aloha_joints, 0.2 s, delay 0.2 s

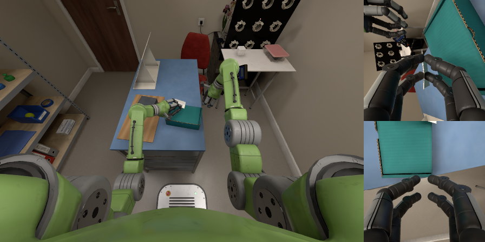R joints 2 15 74 17 60 -127 58, 612 -152 991, 5 25 -97, 98 -19 0, 12, tips 18 -14 147, 18 14 147, -18 14 146, -18 -14 147. L joints 1 -21 54 78 74 -85 -29, 573 26 998, 52 -71 -47, -28 38 -88, 0, tips 18 6 146, 18 -7 146, -18 -7 146, -18 7 146. Torso joints 737. Base. Head 0 57. Camera 104 0 1570, 54 0 -84, 0 -100 0
[0.018, -0.370, 0.935, 1.364, 1.289, -1.483, -0.506, 0.00, 0.018, 0.006, 0.146, 0.018, -0.007, 0.146, -0.018, -0.007, 0.146, -0.018, 0.007, 0.146, 0.033, 0.257, 1.285, 0.289, 1.051, -2.224, 1.013, 0.09, 0.018, -0.014, 0.147, 0.018, 0.014, 0.147, -0.018, 0.014, 0.146, -0.018, -0.014, 0.147, 0.737, 0.000, 0.000, 0.000, 0.002, 0.998]

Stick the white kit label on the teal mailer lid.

[-0.131, -0.476, 0.935, 1.463, 1.153, -1.342, -0.457, 0.00, 0.018, 0.004, 0.145, 0.018, -0.003, 0.145, -0.018, -0.003, 0.145, -0.018, 0.003, 0.145, 0.033, 0.263, 1.279, 0.288, 1.050, -2.222, 1.011, 0.09, 0.018, -0.014, 0.146, 0.018, 0.014, 0.147, -0.018, 0.014, 0.147, -0.018, -0.014, 0.147, 0.737, 0.000, 0.000, 0.000, 0.001, 0.998]
